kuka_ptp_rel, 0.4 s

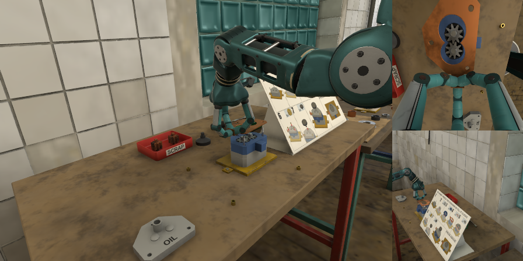R joints 1 19 86 -21 -66 -158, 552 -56 111, 1 -11 -99, -92 39 -5, 0, tips 0 -6 135, 6 3 136, -10 6 137. Torso joints 842. Base. Camera 100 351 346, 79 -51 -34, -56 -82 -8

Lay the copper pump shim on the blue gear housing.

PTP_REL {A1 1.20, A2 -0.04, A3 -2.07, A4 2.39, A5 1.89, A6 -0.02}
GRIP(10.5)
